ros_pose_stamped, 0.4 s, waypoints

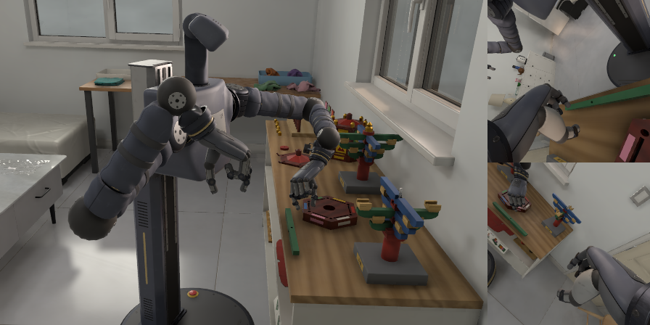R 341 -401 332, 1 0 -100, 82 57 0, 29, tips 15 16 125, 15 77 126, 7 43 74, -10 40 66, -22 39 59. L 405 46 108, 26 -24 -94, 66 75 0, 25, tips 15 -19 124, 15 -74 125, 6 -43 74, -10 -40 66, -21 -39 60. Base. Camera 674 -1157 694, -35 87 -35, 92 38 3
right_pose: {position: {x: 0.3409, y: -0.4012, z: 0.3317}, orientation: {x: 0.464, y: 0.886, z: -0.001, w: 0.003}}
right_gripper: {position: 0.0291}
right_thumb: {thumb_x: 0.0151, thumb_y: 0.0159, thumb_z: 0.1245}
right_index: {index_x: 0.0146, index_y: 0.0770, index_z: 0.1258}
right_middle: {middle_x: 0.0066, middle_y: 0.0431, middle_z: 0.0738}
right_ring: {ring_x: -0.0100, ring_y: 0.0398, ring_z: 0.0655}
right_little: {little_x: -0.0217, little_y: 0.0391, little_z: 0.0593}
left_pose: {position: {x: 0.4046, y: 0.0464, z: 0.1078}, orientation: {x: 0.349, y: 0.920, z: -0.065, w: 0.165}}
left_gripper: {position: 0.0248}
left_thumb: {thumb_x: 0.0154, thumb_y: -0.0191, thumb_z: 0.1241}
left_index: {index_x: 0.0151, index_y: -0.0744, index_z: 0.1254}
left_middle: {middle_x: 0.0061, middle_y: -0.0434, middle_z: 0.0743}
left_ring: {ring_x: -0.0098, ring_y: -0.0402, ring_z: 0.0658}
left_little: {little_x: -0.0213, little_y: -0.0388, little_z: 0.0596}
base: {forward: 0.0000, left: 0.0000, turn_left: 0.000}

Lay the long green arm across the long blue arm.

right_pose: {position: {x: 0.3408, y: -0.4011, z: 0.3318}, orientation: {x: 0.464, y: 0.886, z: -0.001, w: 0.004}}
right_thumb: {thumb_x: 0.0149, thumb_y: 0.0161, thumb_z: 0.1245}
right_middle: {middle_x: 0.0066, middle_y: 0.0431, middle_z: 0.0739}
right_ring: {ring_x: -0.0100, ring_y: 0.0398, ring_z: 0.0657}
right_little: {little_x: -0.0213, little_y: 0.0396, little_z: 0.0586}
left_pose: {position: {x: 0.3624, y: 0.0560, z: 0.0598}, orientation: {x: 0.545, y: 0.814, z: -0.113, w: 0.165}}
left_gripper: {position: 0.0244}
left_thumb: {thumb_x: 0.0155, thumb_y: -0.0184, thumb_z: 0.1246}
left_index: {index_x: 0.0157, index_y: -0.0750, index_z: 0.1253}
left_middle: {middle_x: 0.0058, middle_y: -0.0437, middle_z: 0.0736}
left_ring: {ring_x: -0.0099, ring_y: -0.0402, ring_z: 0.0659}
left_little: {little_x: -0.0211, little_y: -0.0389, little_z: 0.0596}
